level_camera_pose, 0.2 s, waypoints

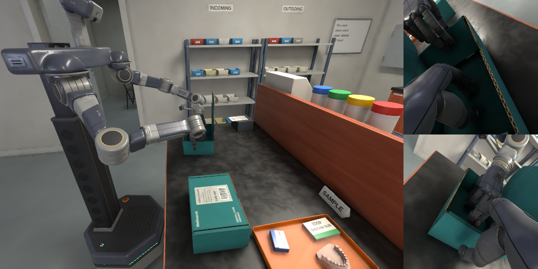R -40 456 816, 0 97 23, 3 -23 97, 40, tips 15 22 124, 23 76 125, 6 77 125, -10 41 65, -22 39 59. L -36 500 974, 0 100 -1, -8 1 100, 23, tips 15 -31 123, 23 -70 125, 6 -69 125, -10 -41 60, -21 -40 54. Base. Camera 1337, -1 44 90, 100 2 0
R490614454500597523503477597040t500500500i500500500m500500500r500500500l500500500 L491625494500600499492501600023t500500500i500500500m500500500r500500500l500500500 B500500500

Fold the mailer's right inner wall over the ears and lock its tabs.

R490614455500599512504488599038i501497501m500498500 L491627494500600500493500600032t500507501m500499501r500500503l500500502
